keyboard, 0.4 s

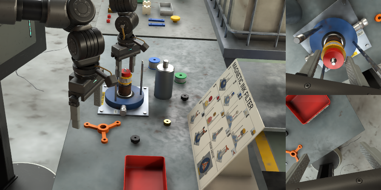R -118 663 962, 0 100 0, -39 0 -92, 110. L -27 808 1468, 0 100 0, -74 0 -67, 54. Base. Camera 947, 3 53 85, 100 -5 0

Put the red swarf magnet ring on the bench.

L> x38
